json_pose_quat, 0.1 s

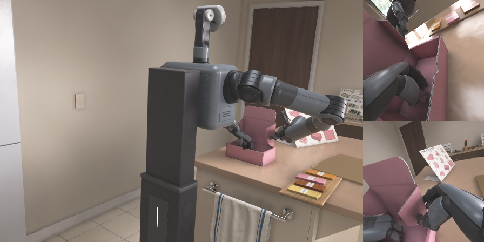R 566 -108 131, -3 78 -63, 100 3 -1, 24, tips 17 30 122, 26 70 124, 6 70 123, -13 40 64. L 497 17 19, 0 1 -100, -63 78 1, 11, tips 17 -33 124, 25 -62 125, 6 -60 125, -13 -41 67. Base. Camera -1009 -811 557, 74 63 -22, 65 -75 5
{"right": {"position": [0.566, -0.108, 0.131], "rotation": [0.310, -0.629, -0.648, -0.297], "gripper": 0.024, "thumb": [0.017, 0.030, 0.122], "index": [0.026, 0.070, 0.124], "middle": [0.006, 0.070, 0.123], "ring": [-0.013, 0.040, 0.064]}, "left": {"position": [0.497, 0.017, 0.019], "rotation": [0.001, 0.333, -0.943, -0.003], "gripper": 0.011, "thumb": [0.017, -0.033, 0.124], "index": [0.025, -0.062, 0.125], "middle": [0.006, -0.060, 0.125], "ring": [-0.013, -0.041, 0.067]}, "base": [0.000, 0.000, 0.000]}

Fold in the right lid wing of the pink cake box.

{"right": {"position": [0.571, -0.101, 0.130], "rotation": [0.312, -0.628, -0.648, -0.298], "gripper": 0.000, "thumb": [0.019, 0.047, 0.116], "index": [0.025, 0.058, 0.121], "middle": [0.006, 0.060, 0.120], "ring": [-0.013, 0.040, 0.061]}, "left": {"position": [0.497, 0.018, 0.007], "rotation": [0.003, 0.334, -0.943, -0.003], "gripper": 0.010, "thumb": [0.018, -0.035, 0.124]}}
